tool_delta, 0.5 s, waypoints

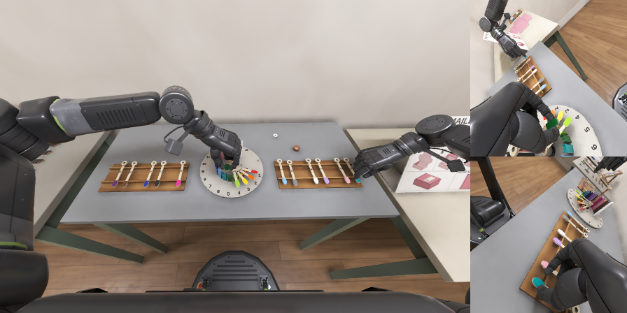R 465 490 310, 0 100 0, -100 0 -9, 8, tips 15 30 124, 15 64 125, 6 43 74, -10 40 66, -21 39 60. L -24 387 279, 0 100 0, -100 0 10, 3, tips 15 -33 124, 16 -58 125, 6 -44 67, -10 -40 59, -20 -38 54. Base. Head 0 49. Camera 1389, 0 77 63, 100 0 0

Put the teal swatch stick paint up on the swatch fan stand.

R500500500500500500501t500500500i500500500m500500500r500500500l501500499 L499500508500500500497t501488496i502510496m500500500r500500500l500499500 B500500500 E500499
